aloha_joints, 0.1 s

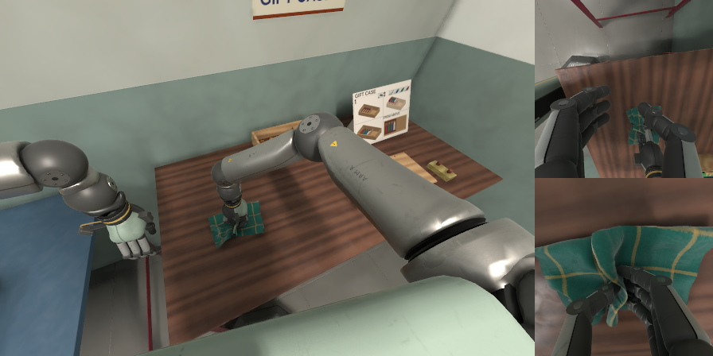R joints 86 -4 -127 72 -53 7 -106, 517 26 818, 0 0 -100, 10 -100 0, 0, tips 0 -12 145, 23 0 144, 0 5 147, -23 -3 145. L joints 113 55 -120 129 -73 3 -19, 408 265 1011, 0 -1 -100, 100 0 0, 39, tips 0 30 145, 23 -28 147, 0 -27 147, -23 -28 146. Torso joints 818. Base. Head -12 50. Camera 130 -14 1540, 63 -14 -77, -21 -98 0
[1.964, 0.963, -2.098, 2.250, -1.273, 0.051, -0.337, 0.31, 0.000, 0.030, 0.145, 0.023, -0.028, 0.147, 0.000, -0.027, 0.147, -0.023, -0.028, 0.146, 1.506, -0.071, -2.219, 1.255, -0.933, 0.123, -1.851, 0.00, 0.000, -0.012, 0.145, 0.023, 0.000, 0.144, 0.000, 0.005, 0.147, -0.023, -0.003, 0.145, 0.818, 0.000, 0.000, 0.000, -0.210, 0.871]

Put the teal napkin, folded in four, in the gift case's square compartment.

[1.964, 0.962, -2.098, 2.248, -1.274, 0.053, -0.337, 0.31, 0.000, 0.030, 0.145, 0.023, -0.028, 0.147, 0.000, -0.028, 0.146, -0.023, -0.027, 0.146, 1.499, -0.075, -2.224, 1.248, -0.933, 0.124, -1.853, 0.00, 0.000, 0.003, 0.139, 0.023, -0.002, 0.144, 0.000, -0.003, 0.144, -0.023, -0.005, 0.144, 0.817, 0.000, 0.000, 0.000, -0.210, 0.871]
